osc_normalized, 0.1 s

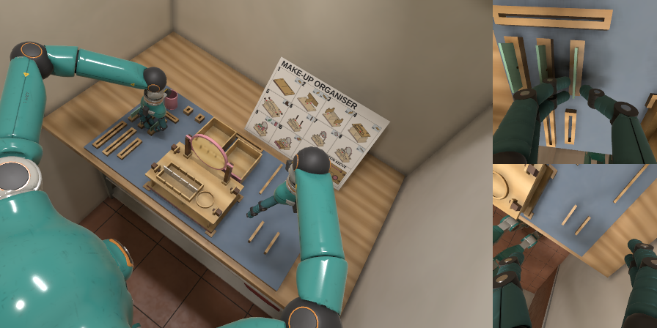R 539 -159 245, -1 -2 -100, 83 -56 0, 126, tips 0 -81 142, 12 80 143, -12 79 144. L 498 386 45, -3 8 -100, 26 -96 -8, 13, tips 0 15 145, 12 -14 147, -12 -15 147. Base. Camera 136 -274 1020, 46 30 -84, 74 -64 17

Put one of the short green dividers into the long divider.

[0.000, 0.000, 0.000, 0.000, 0.000, 0.000, -1.00, 0.000, 0.000, 0.000, 0.000, 0.000, 0.000, 0.000, 0.000, 0.000, 0.000, 0.000, 0.000, 0.000, 0.000, 0.000, 0.87, 0.000, -0.027, 0.001, 0.000, 0.026, 0.001, 0.000, 0.034, 0.002, 0.000, 0.000, 0.000]
